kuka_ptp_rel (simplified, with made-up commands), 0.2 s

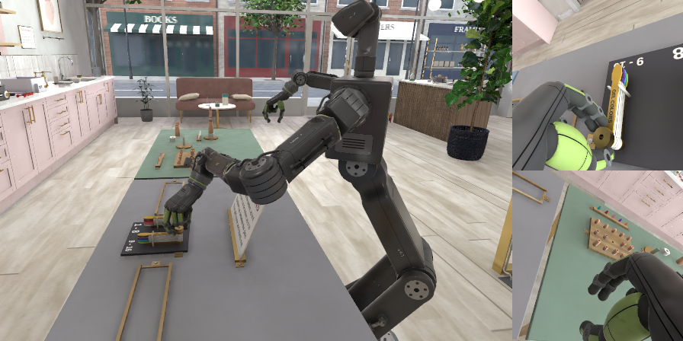R joints 67 87 -57 117 80 -63 21, 437 -372 266, 1 0 -100, 98 20 0, 33, tips 15 23 124, 24 70 126, 6 71 125, -10 40 66, -22 39 60. L joints 42 58 -59 104 28 -93 103, 470 387 61, 1 0 -100, -47 -88 0, 25, tips 15 -27 125, 24 -67 126, 7 -68 126, -10 -40 66, -22 -39 59. Torso joints 462. Base. Camera -78 1172 561, 34 -88 -32, -93 -37 2

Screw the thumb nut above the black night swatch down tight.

R: PTP_REL {A1 0.01, A2 0.13, A3 0.02, A4 0.17, A5 0.02, A6 0.02, A7 0.07}
L: PTP_REL {A1 0.53, A2 -4.74, A3 1.84, A4 -4.32, A5 0.05, A6 -8.28, A7 8.21}
L: GRIP(19.0)
L: SET_thumb({thumb_x -0.1, thumb_y 3.9, thumb_z -0.3})
L: SET_index({index_x 0.0, index_y 2.0, index_z 0.1})
L: SET_middle({middle_x 0.0, middle_y 3.4, middle_z -0.3})
